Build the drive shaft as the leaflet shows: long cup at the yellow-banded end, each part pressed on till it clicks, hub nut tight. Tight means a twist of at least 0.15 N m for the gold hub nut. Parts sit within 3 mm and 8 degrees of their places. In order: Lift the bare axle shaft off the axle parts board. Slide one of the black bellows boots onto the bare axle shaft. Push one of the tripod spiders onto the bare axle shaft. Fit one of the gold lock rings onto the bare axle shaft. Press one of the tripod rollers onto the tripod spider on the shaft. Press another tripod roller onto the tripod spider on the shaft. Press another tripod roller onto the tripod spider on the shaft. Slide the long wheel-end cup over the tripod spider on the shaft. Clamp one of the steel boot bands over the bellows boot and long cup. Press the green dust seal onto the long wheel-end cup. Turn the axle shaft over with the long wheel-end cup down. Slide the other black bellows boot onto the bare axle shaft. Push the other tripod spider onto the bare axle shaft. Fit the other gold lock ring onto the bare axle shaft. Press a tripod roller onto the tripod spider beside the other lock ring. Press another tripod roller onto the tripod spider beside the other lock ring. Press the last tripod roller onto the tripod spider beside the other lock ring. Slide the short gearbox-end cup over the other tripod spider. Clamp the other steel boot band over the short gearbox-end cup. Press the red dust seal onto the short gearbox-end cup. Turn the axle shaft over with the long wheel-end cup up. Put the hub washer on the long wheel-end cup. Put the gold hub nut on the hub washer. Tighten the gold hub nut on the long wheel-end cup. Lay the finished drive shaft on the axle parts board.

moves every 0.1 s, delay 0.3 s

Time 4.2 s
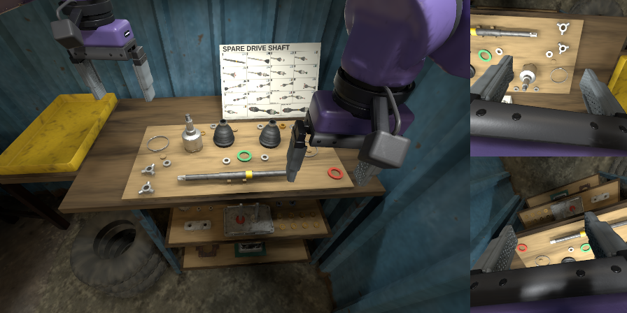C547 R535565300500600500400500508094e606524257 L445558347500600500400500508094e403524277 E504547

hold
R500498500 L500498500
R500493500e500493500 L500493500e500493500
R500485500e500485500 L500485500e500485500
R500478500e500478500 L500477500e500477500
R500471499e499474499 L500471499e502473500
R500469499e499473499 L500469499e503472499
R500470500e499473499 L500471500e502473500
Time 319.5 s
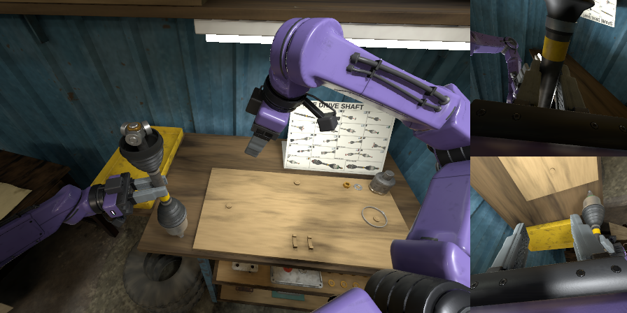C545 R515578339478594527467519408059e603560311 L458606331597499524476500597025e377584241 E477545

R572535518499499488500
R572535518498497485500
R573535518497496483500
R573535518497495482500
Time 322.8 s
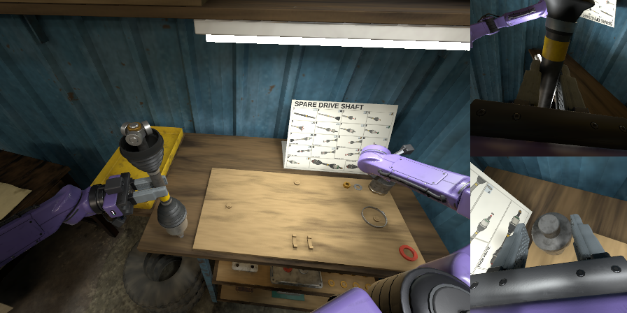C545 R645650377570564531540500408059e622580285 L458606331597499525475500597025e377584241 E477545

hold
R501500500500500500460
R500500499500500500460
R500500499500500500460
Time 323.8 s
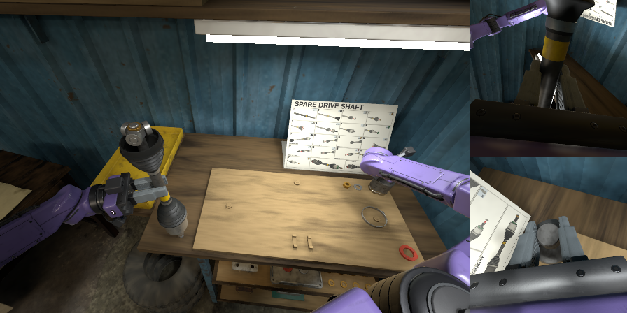C545 R650654379570564531540500409030e621580288 L458606331597499525475500597025e377584241 E477545

R476462504500496500500
R457463507500493500500
R438470512499489501500
R428475514499487501500
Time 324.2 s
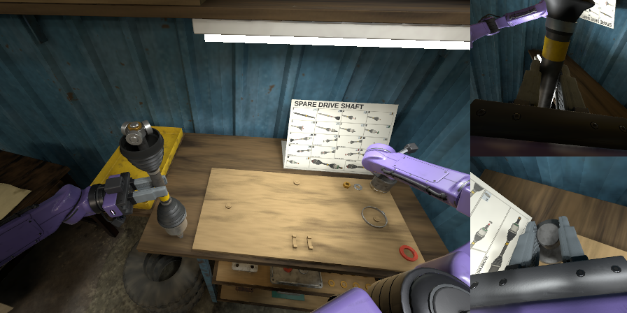C545 R649650379570565530541500409030e621580285 L457606331597500525475500597025e376584240 E477545

R422477513499486501500
R421475508499485501500
R420471504500485501500
R421469500500484501500
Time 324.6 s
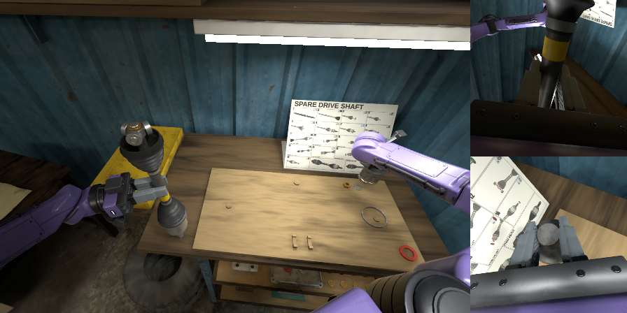C545 R631640383565567537550498414030e622579286 L458606331597499525475500597025e376584241 E477545

R422466496500484501500
R424464492500483502500
R425461488501483502500
R426459485501482501500
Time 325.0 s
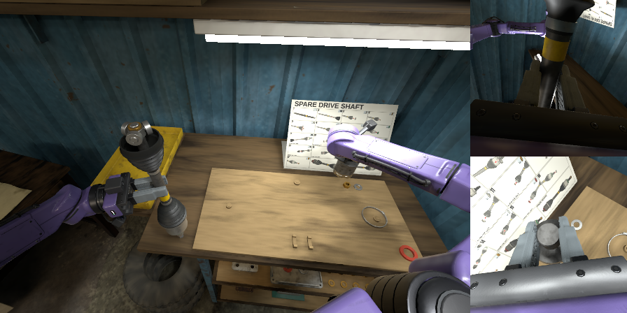C545 R604632385556568546565498424030e619578291 L458606331597499525475500597025e376584241 E477545

R428457482502482501500
R429457480502482501500e488491518
R432455476502483501500e488491518
R434454473502483501500
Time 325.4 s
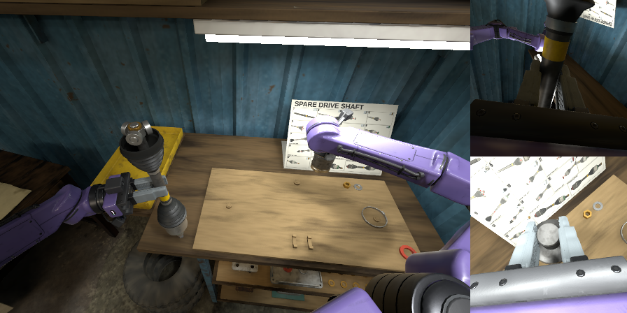C545 R578620382544570556579499439030e617575296 L458606331597499525475500597025e376584241 E477545

R435452471502483501500
R436451469502483501500
R437451467502482500500
R439450466503482500500
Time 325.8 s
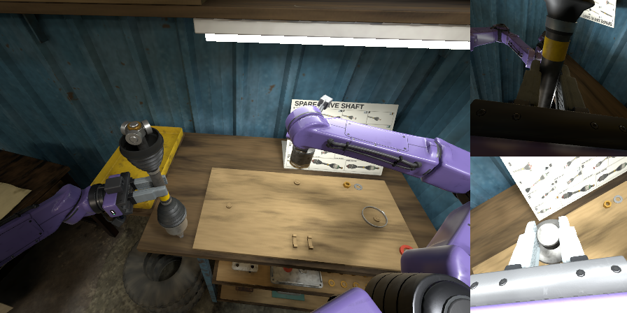C545 R557608376532570564589500454030e613572302 L458606331597499525475500597025e376584241 E477545

R441450464503483500500e472473520
R443449461503483500500
R444448459502483501500
R445448459503483501500
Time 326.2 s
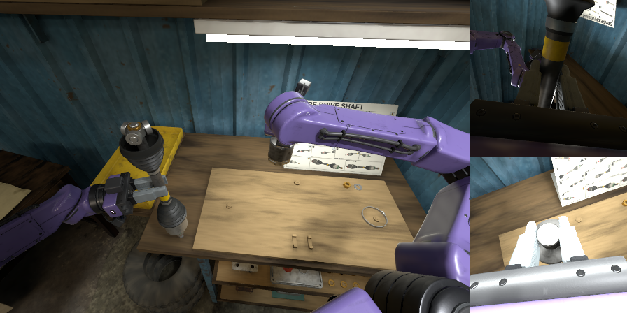C545 R533590364516569570597501477030e605564309 L458606331597499525475500597025e377584241 E477545

R446447458503483501500
R447447457503483500500e463463505
R449447456503484500500
R450447454503484500500
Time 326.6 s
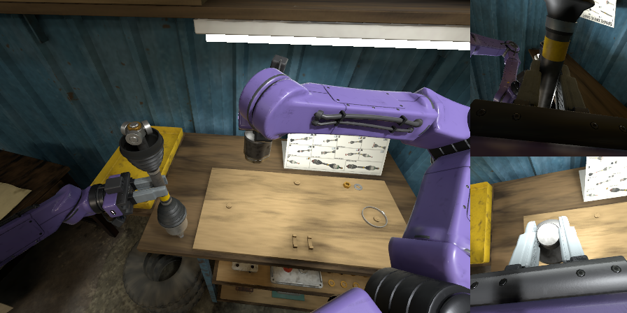C545 R513574351501568573600502497030e595553315 L458606331597499525475500597025e377584241 E477545

R452447453503484500500
R453446452502484500500e461467491
R454446451502483500500
R454448452502484500500
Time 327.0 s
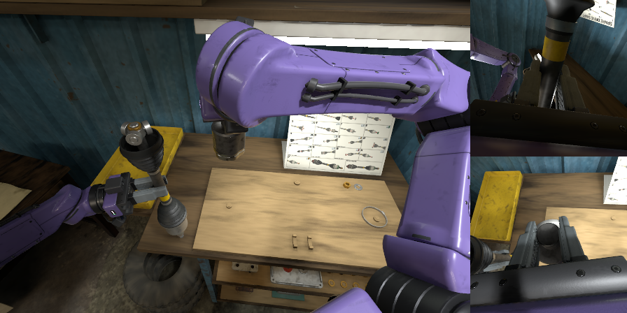C545 R495557337487567573599501516030e581539315 L458606331597499525475500597025e377584241 E477545

R455453457503485501500
R458462464503487501500e461483490
R465480478502491501500
R473496491
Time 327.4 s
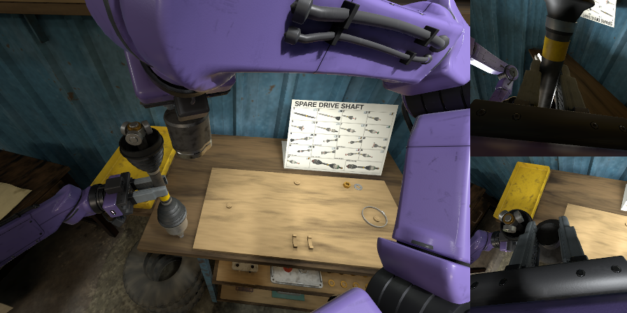C545 R479539321474566570594500535030e568528311 L458606331597499525475500597025e377584241 E477545

R482504501501498501500
R490504503
R496501501
hold
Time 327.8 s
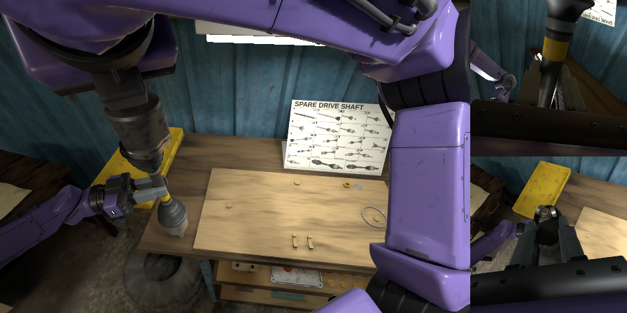C545 R465531312465565568589500546030e556524310 L458606331597498525475499597025e377584241 E477545

R501497497500500500500
hold
hold
R500498501
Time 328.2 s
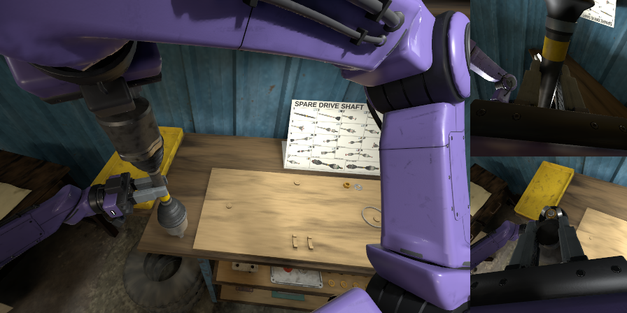C545 R462533313464564568588500547030e553525310 L458606331597499525475500597025e377584241 E477545

R498498505501499500500
R493499513
R489499520
R486500525501499501500e488516513
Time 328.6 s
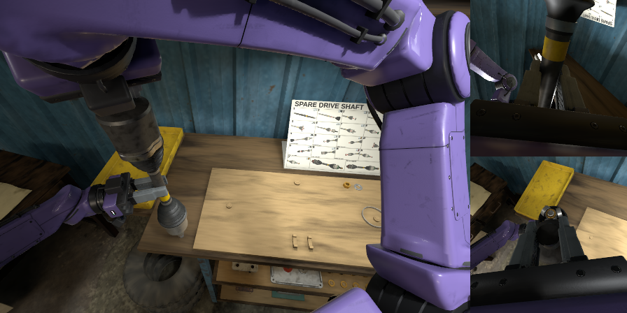C545 R462533314465565568588500547030e553525310 L458606331597499525475500597025e377584241 E477545

R484500527502498501500
R484500527
R485500526
R489502520501499500500
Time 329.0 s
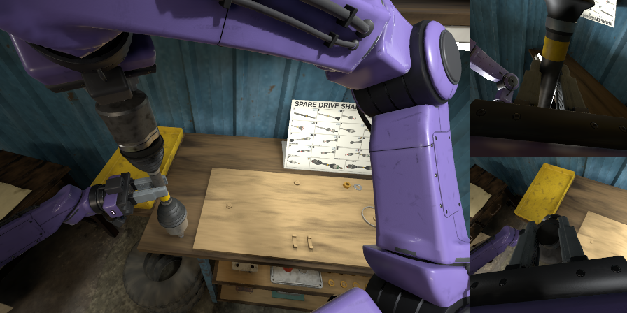C545 R459534320464564568588499548030e551528313 L458606331597499525475500597025e377584241 E477545

R493504513
R497504505
R500502501
R501500498
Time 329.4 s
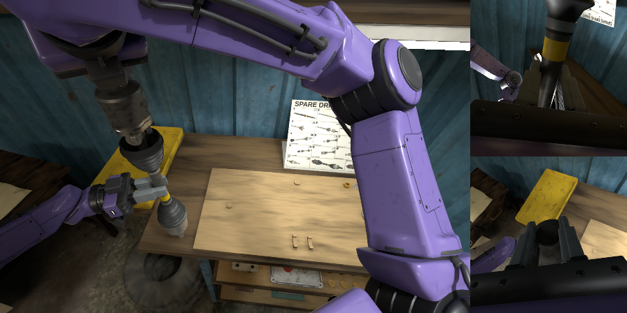C545 R453535330463563568587499549030e547534317 L458606331597499525475500597025e377584241 E477545

hold
hold
hold
hold
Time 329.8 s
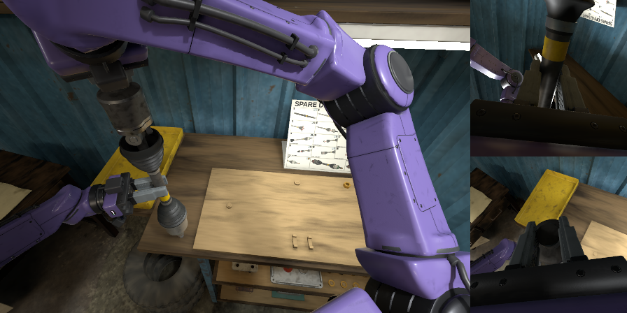C545 R452537332462563568587499549030e546535318 L458606331597499525475500597025e377584241 E477545

hold
R502497497
hold
hold
R501497497
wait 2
R501498497
R501500497
R501502497500499501500
R501503498e500507504
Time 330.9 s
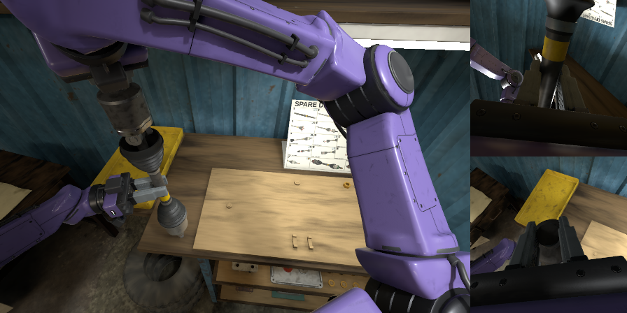C545 R452537332462563568587499549030e546535318 L458606331597499525475500597025e377584241 E477545

R501504498
R502504498501500500500
R501504497
R501504497
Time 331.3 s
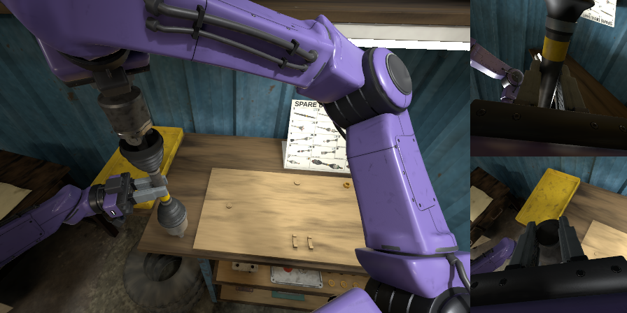C545 R452538332461563567587500550030e547536319 L458606331597499525475500597025e377584241 E477545

R501504497
R502505498
R502505498
R502504498
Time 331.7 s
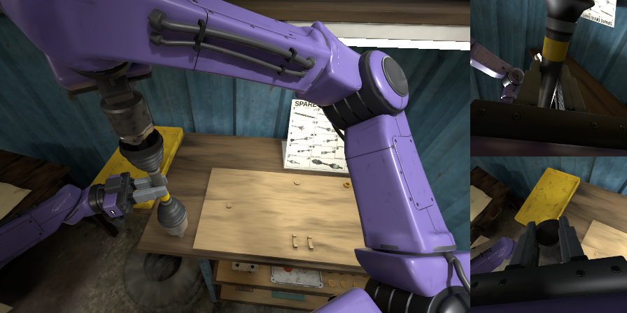C545 R452541332461563567586499550030e547538319 L458606331597499525475500597025e377584241 E477545

R501504498
R501504498
R501505497
R501504497
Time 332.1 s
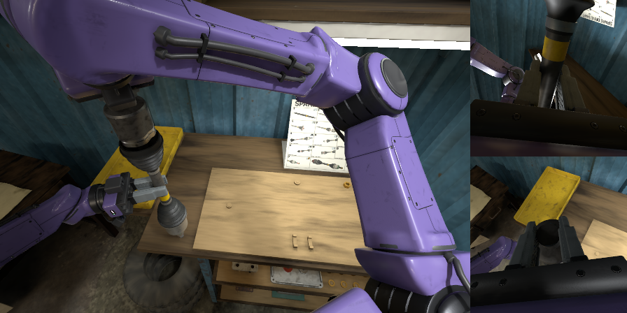C545 R452543332461563567587499550030e547539320 L458606331597499525475500597025e377584241 E477545

R501504497
R501504498
R501505498
R501504498
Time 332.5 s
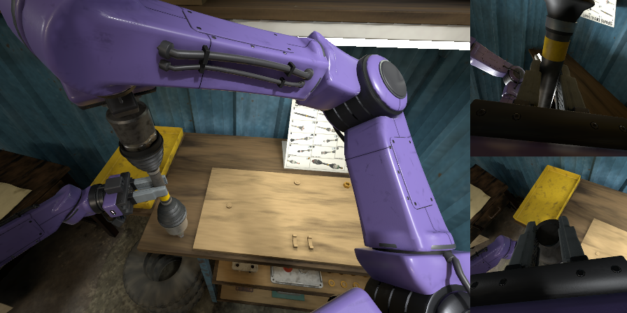C545 R452546332461563567586499550030e548539321 L458606331597499525475500597025e377584241 E477545

R501504498
R501504497e500505503
R501505497
R501508498
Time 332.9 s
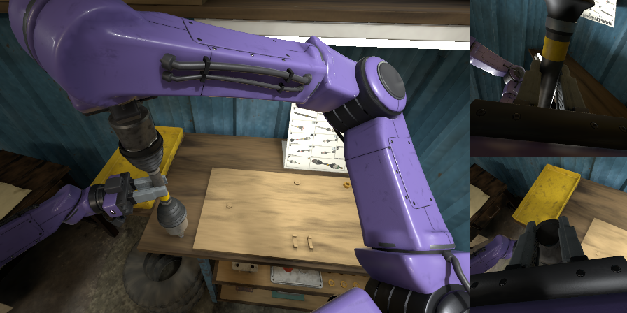C545 R452549332462563567587499550030e548540321 L458606331597499525475500597025e377584241 E477545

R500510500
R499512501
R499515501
R499498500500500500500
